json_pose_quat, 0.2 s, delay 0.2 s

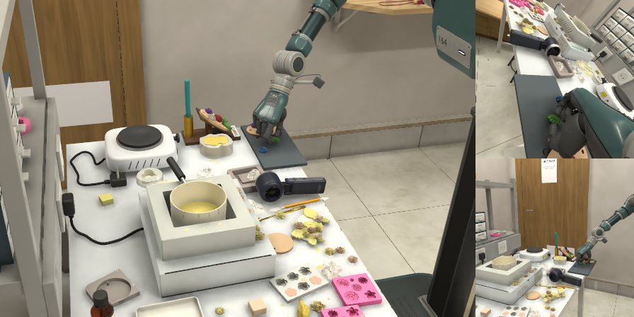R 411 -272 14, 0 1 -100, 71 70 0, 7, tips 18 31 106, 18 61 108, 6 44 71, -10 40 63, -21 39 57. Base. Camera 896 1092 831, -23 -82 -52, -97 26 2
{"arm": {"position": [0.411, -0.272, 0.014], "rotation": [0.002, -0.386, -0.923, -0.002], "gripper": 0.007, "thumb": [0.018, 0.031, 0.106], "index": [0.018, 0.061, 0.108], "middle": [0.006, 0.044, 0.071], "ring": [-0.010, 0.040, 0.063], "little": [-0.021, 0.039, 0.057]}, "base": [0.000, 0.000, 0.000]}

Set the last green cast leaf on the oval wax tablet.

{"arm": {"position": [0.398, -0.298, 0.038], "rotation": [0.002, -0.386, -0.923, -0.003], "gripper": 0.000, "thumb": [0.018, 0.033, 0.105], "index": [0.019, 0.057, 0.106], "middle": [0.006, 0.044, 0.066], "ring": [-0.010, 0.041, 0.059], "little": [-0.021, 0.040, 0.055]}}
